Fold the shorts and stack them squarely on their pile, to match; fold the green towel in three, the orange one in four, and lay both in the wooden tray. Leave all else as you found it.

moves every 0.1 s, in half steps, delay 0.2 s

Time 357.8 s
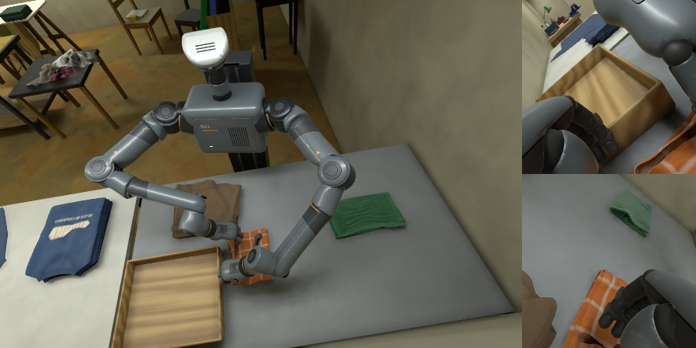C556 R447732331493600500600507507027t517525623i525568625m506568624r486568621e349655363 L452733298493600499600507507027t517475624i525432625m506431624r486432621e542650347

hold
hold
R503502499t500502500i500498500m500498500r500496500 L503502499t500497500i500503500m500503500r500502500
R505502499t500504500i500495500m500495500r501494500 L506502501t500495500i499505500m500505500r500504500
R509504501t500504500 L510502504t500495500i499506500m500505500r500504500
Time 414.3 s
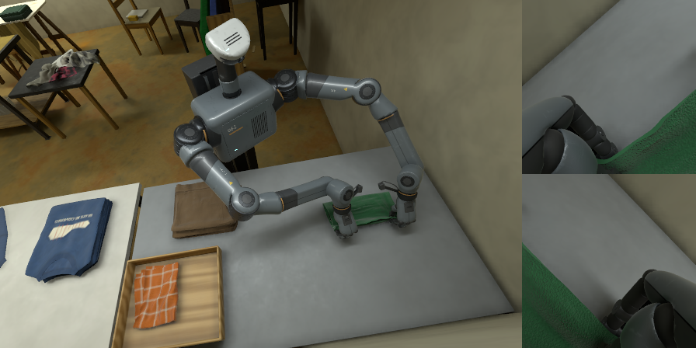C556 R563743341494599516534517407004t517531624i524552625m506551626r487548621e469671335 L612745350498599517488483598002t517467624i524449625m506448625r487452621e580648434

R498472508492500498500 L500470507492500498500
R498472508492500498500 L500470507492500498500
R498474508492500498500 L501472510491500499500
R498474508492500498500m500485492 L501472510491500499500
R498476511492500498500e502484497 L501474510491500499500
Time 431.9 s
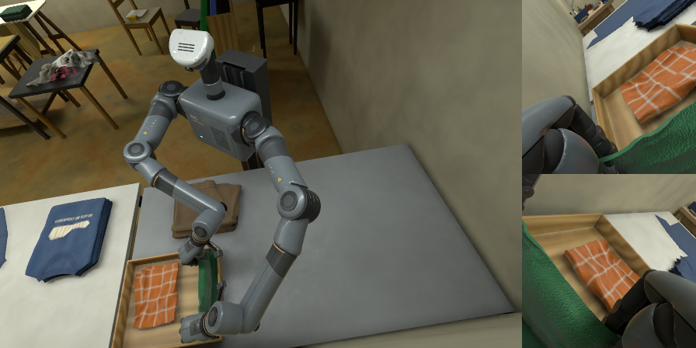C556 R421720303503600501411503454003t511532624i524551625m506553627r487548621e378654377 L429722255490600498597510520001t520466624i524448626m506449625r487452621e512644320

R485516498501500498500 L485516498500500496500
R485514498 L485516498500500496500
R484514500501500498500e492500502 L482516498500500496500
R484516500502500497500 L482514498500500496500
R484516500 L485514498500500496500
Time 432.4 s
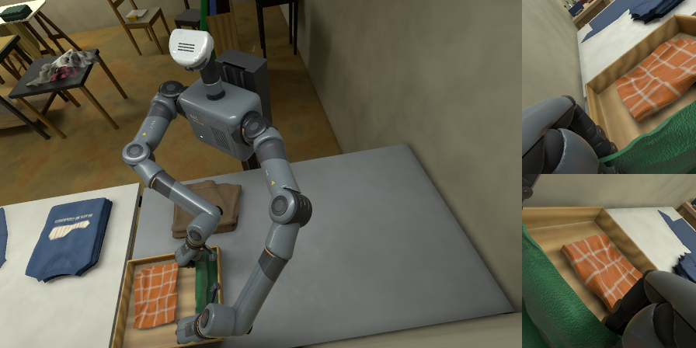C556 R417724303505600502411505455003t511532624i524551625m506553627r487548621e375656378 L425726254494600499598506521001t520466624i524448626m506450625r487452621e506646318

R484516500501500498500 L485514498
R485516498 L483514497499500497500
R485514498499500497500 L483516497500500496500
R484514500 L483514497500500496500
R484516500502500497500 L482514498500500496500
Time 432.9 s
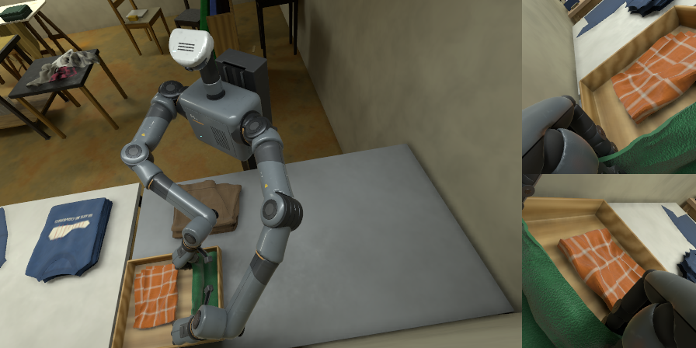C556 R413729302507600503411508455003t511532624i524551625m506553627r487548621e373658379 L420731254498600500598502521001t520466624i524448626m506450625r487452621e500648316

R484516500 L484516500500500496500
R484514500501500498500 L485516498500500496500
R485514498501500498500 L483514497500500496500
R485516498 L483514497500500496500
R484516500502500497500 L483514497500500496500
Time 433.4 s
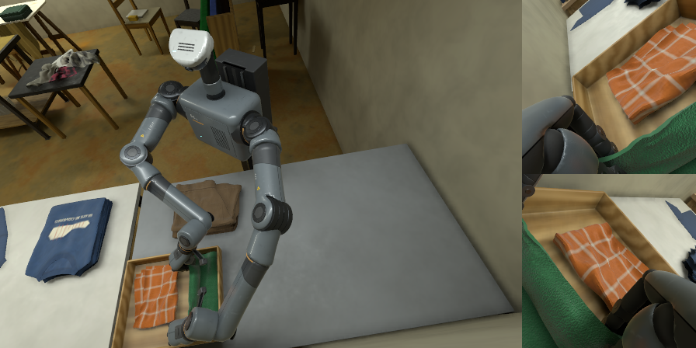C556 R409733302509600504411510455003t511532624i524551625m506553627r487548621e371660380 L416735253502600501598498521001t520466624i524448626m506450625r487452621e493651315

R484514500 L485516498500500496500
R482514498502500497500 L483514497500500496500
R484514500 L485512498500500496500
R488510500501500498500 L488510500
R493508500 L491508499499502497500
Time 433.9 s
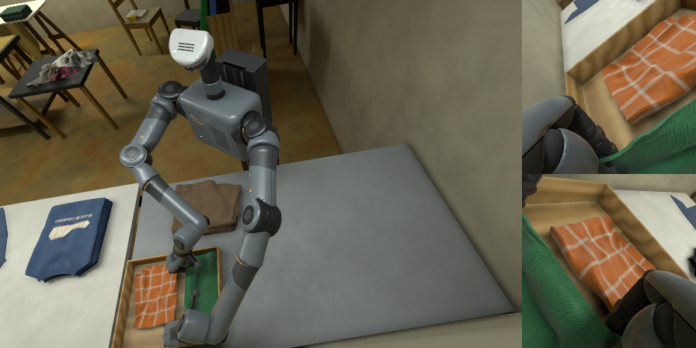C556 R404737301511599506412513455003t511532624i524551625m506553627r487548621e369662381 L411739253506600501598493521001t520466624i524448625m506450625r487452621e486654315

R495506501501500498500 L496506500
L497504501
hold
hold
hold
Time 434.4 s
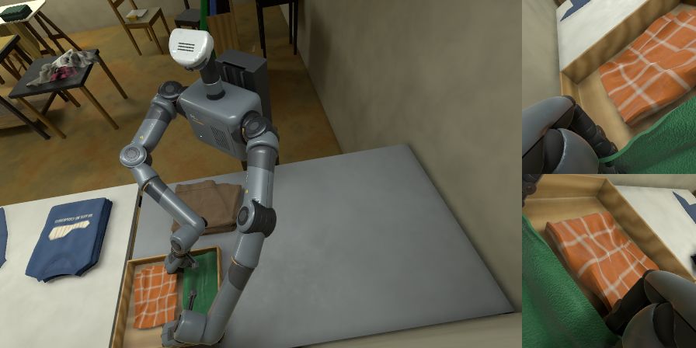C556 R403739301512599506412514455003t511532624i524551625m506553627r487548621e368663381 L410741253508600501598492520001t520466624i524448625m506450625r487452621e482656315

R500500500 L498500499
R496504500 L497502498500498500500
R496506500 L497506498
R494506499 L496508500501500498500
R496506500 L494506499
R496506500 L495506497
R496506500498500499500 L497506498
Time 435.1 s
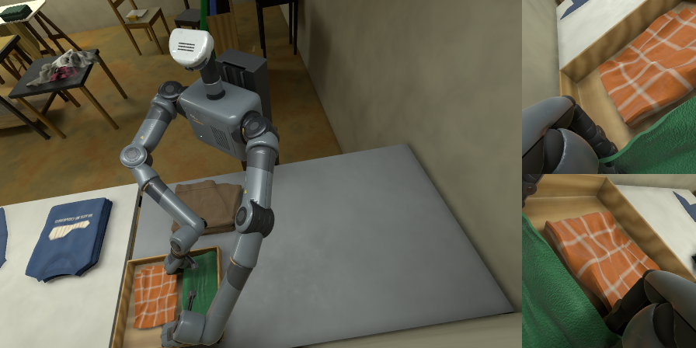C556 R402740301512599506412514455003t511532624i524551625m506553627r487548621e368663381 L409742252509600502597491521001t520466624i524448625m506450625r487452621e481658315

R497504501e498496499
hold
hold
hold
hold
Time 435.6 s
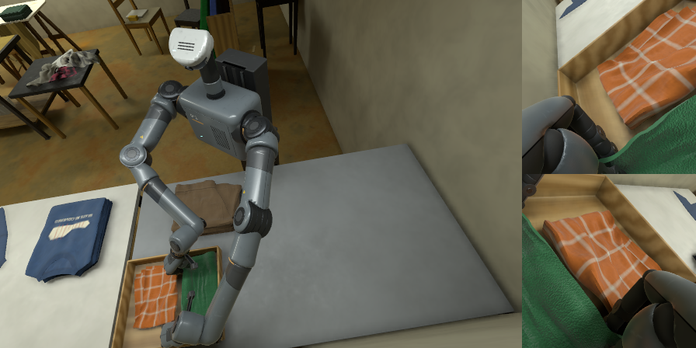C556 R401741300513599506412514455003t511532624i524551625m506553627r487548621e368663382 L408743252509600502597491521001t520466624i524448625m506450625r487453621e480659316

hold
Rt509537484i498481491m500486492r500502500 L498500499500498500500t501466485i498522490m500509495r500498500
R497500501t507520493i500497498m500499497r499510501 L496500500t499483493i500507496m500497498r499489502
R496500500t506499499i501513500m500512498r499515500 L495500501t497503499i501489499m500489499r498479503
R495498497t505491500i502518500m500513499r499516500 L493500503t496511500i501487499m500485500r498481500
R494496494t504488500i502517499m500514498r499510499 L492498502t496514500i502483498m500484500r499487498
R496494495t502489500i501510499m500509499r499508499 L493496500i501489499m500488500r499491497
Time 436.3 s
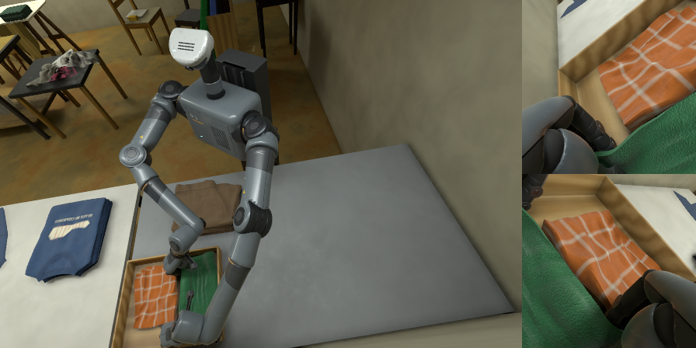C556 R401741301513599506412514455007t514534623i524556626m506559626r487557622e367663382 L408743252509600502597491522004t520465623i524444625m506444624r487442623e479659316

R497494498t500496500i500503499m500503499 L493496500t500503500i500495500m500495500
R497494498t499500500i500499500 L493498503i500500501
R495494497 L493496503t501497501i500498501m500499501r500499501
R493494496t500504500r500497500 L492496502t501493500i500500499m500501500r501505501
R492494498t501508499i500498500m500499500 L492494502t501489498i500503499m500502499r501507501
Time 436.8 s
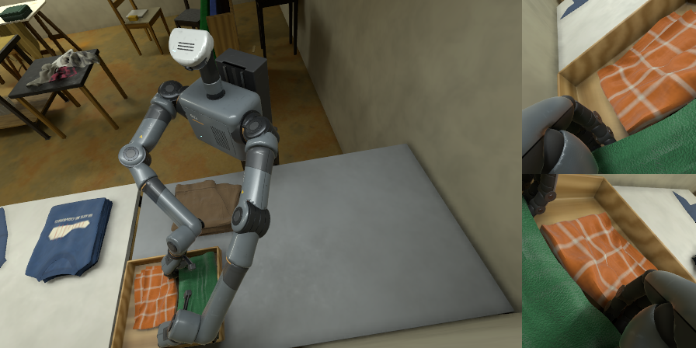C556 R399740300513599506412514455032t517522623i526571624m506571624r485570621e367662382 L406742253509600502597491522032t517477623i526429625m506429624r485426620e478658316

R494494499t500500501i500499500r500501500 L492494502m500503499
R494492499t500498500 L492490502t500497499i500502500m500501500
R491488499 L492488502t500501500i500499500
R491486499t500498500m500501500 L493484500t499509502i500499501m500499501r500497500
R491482499 L492480502
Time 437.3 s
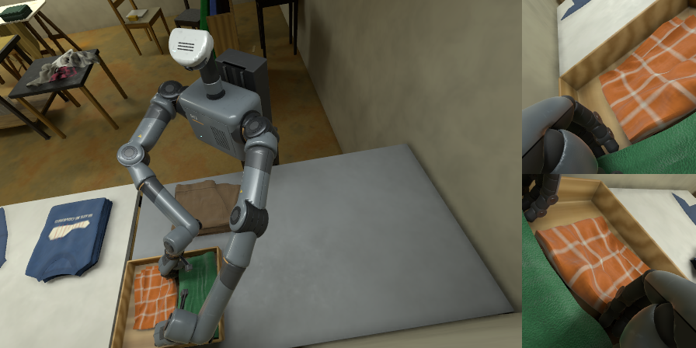C556 R398738299513599506412514455028t517525624i526570625m506570624r485569621e366662382 L404741253509600502597491522020t518467622i526431624m506431624r486433621e477658316

R494472499 L493470503
R496462500 L495462504t500503500
R500454500 L500450504
R502448501e495468497 L502444508
R504446500 L505444510
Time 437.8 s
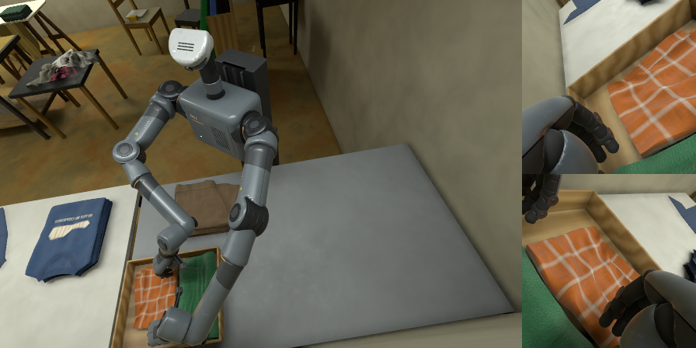C556 R396730298513599506412514455030t517523624i526570625m506570624r485570621e364659383 L402733254509600502597491522030t517476624i526430625m506430625r485430621e478653315

R508450502 L507448511
R508462502 L508460510
R506470501 L506470506502502501500
R504484500 L502484504
hold
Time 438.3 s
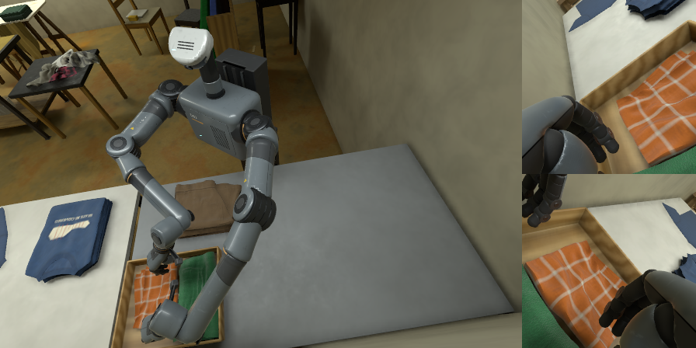C556 R397717299513599505412514455030t517523624i526570625m506570624r485570621e362652382 L404719256509600502597491522030t517477623i526430625m506430625r485430621e483641315

hold
hold
R502496504500498500500t500494500i501506500m500506500r499506500 L507496504t500505500i501494500m500495500r499494500
R505492510t500489500i501512500m500511500r499512500 L515490509t500511500i501489500m500489500r499488500
R507486516500498500500t500484500i502516500m500515500r499514501 L525484513500498500500t500516500i501485500m500485500r499484500
R511482521500496500500t500483500i502517500m500517500r499516500 L532478517t500518500i502483500m500483500r499485500
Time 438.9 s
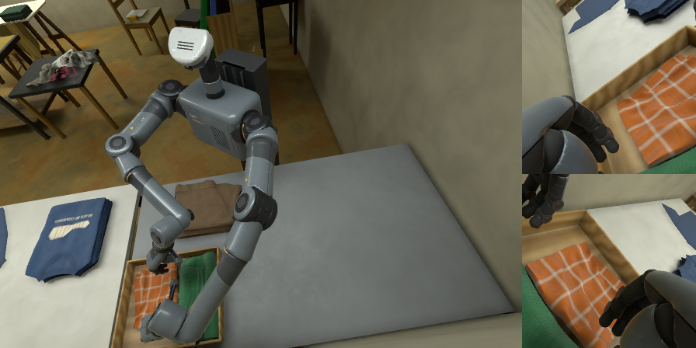C556 R398716299513599506412514454033t517522624i526571625m506572624r485572621e362651383 L404718257509600502597491521033t517478623i526429625m506428625r485429621e485639315

R512478526502496501500t500482500i502516500m500517500r498517500 L540472522t500518500i502483500m500483500r499484500
R513476532502494501500t500484499i501516500m500517500r499516500 L547470526500498500500t500516500i501486501m500483500r499484500
R515474533500494500500t500486498i501511499m500515500r499514500 L552470527t500514498i501489499m500485499r499486500
R515472533500494500500t500491498i501507498m500509500r499509500 L552470527i501493499r499490500
R515472533500494500500i500503499 L551468529i501495499
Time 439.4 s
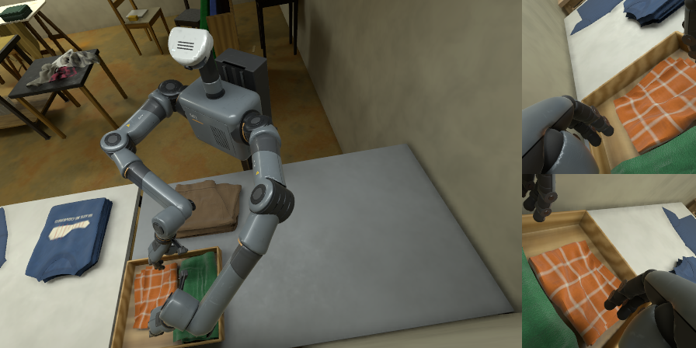C556 R400712304512599507413514452080t517498624i528595625m506595625r483595621e358648384 L412713261508600502597491522080t517501624i528405625m506405625r483406621e496631317

R516474531500494500500e488476509 L551470529501498498500i500497499e549468527
R515474530503496499500 L549470527e549476527
R515474533503494499500 L549468527e556492527
R515474533500494500500 L552468527502498501500
R515474533500494500500 L552470527
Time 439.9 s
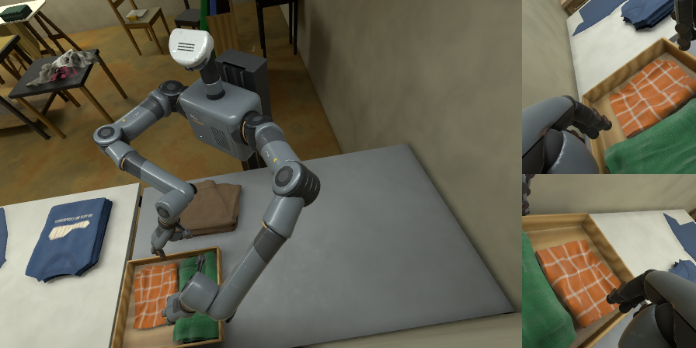C556 R405704314512599507416514447096t517487622i529605624m506607625r482607621e354643387 L428704269509600502597491524096t517512622i529396624m506393624r482393621e512624324

R516472531502494501500 L552468527
R516474531502494501500 L552470527501498498500
R513474532500496500500 L550470526
R513474532501496498500 L550470526
R514478527503494499500 L544474524
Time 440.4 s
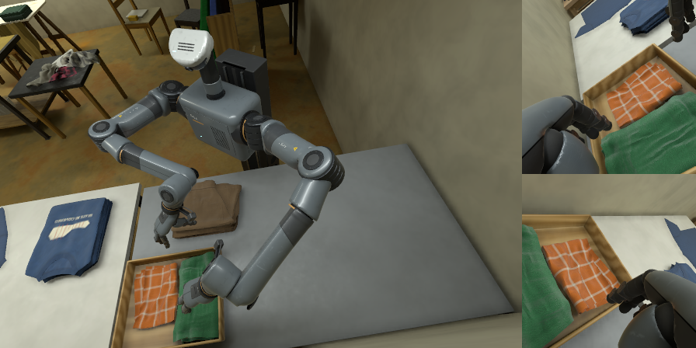C556 R409697322511599508419513442096t517487622i529606624m506607625r482607621e351640389 L440696275508600502596492525096t517512622i529396624m506393624r482393621e527623333

R511482523 L535478519
R508486517500498500500 L525484513501498498500
R503490511500498500500 L518490509
R501496505 L509494505
hold
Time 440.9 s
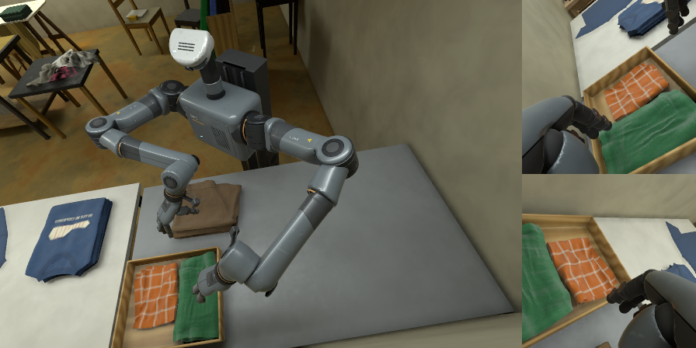C556 R412691330511599509422514439096t517487622i529606624m506607625r482607621e350638391 L453688282509600502596491526096t517512622i529396624m506393624r482393621e537625342

L500500500
hold
hold
hold
hold
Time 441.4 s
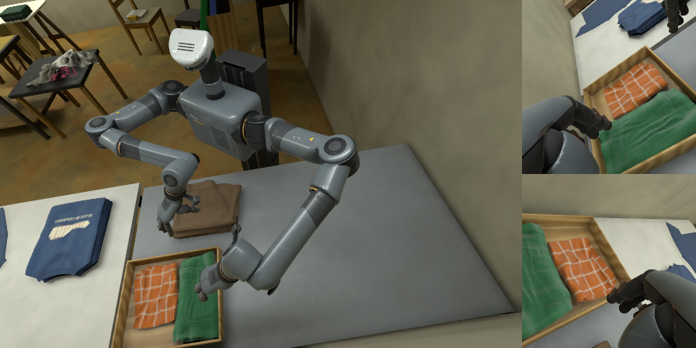C556 R412690331511599509422514439096t517487622i529606624m506607625r482607621e350637391 L454688282509600502596491527096t517512622i529396624m506393624r482393621e538625343

hold
hold
hold
hold
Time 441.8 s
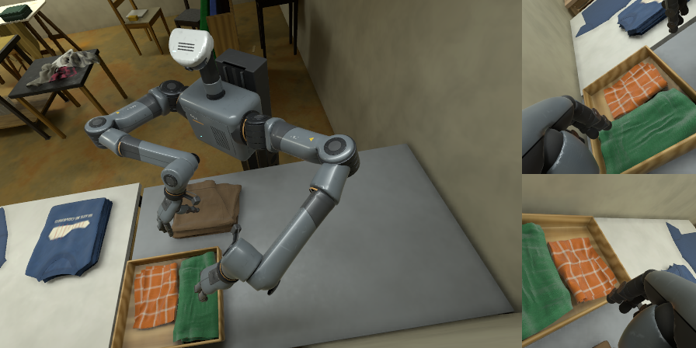C556 R412690331511599509422514439096t517487622i529606624m506607625r482607621e350637391 L454688282509600502596491527096t517512622i529396624m506393624r482393621e538625343

hold
hold
hold
hold
hold
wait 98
done
